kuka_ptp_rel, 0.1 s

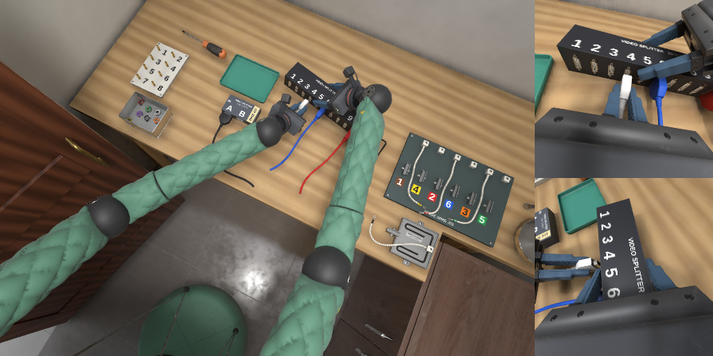R joints 49 15 -15 44 -115 74 -74, 1061 -251 47, 28 67 -68, 92 -39 0, 72. L joints 42 0 -52 63 1 -37 -144, 999 -190 32, 80 -34 -50, -39 -92 0, 14. Torso joints 843. Camera 485 -226 977, 25 7 -97, 30 -95 1

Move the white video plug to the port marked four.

R: PTP_REL {A1 -0.12, A2 0.03, A3 0.00, A4 0.23, A5 0.00, A6 0.02, A7 0.11}
R: GRIP(61.7)
L: GRIP(0.0)
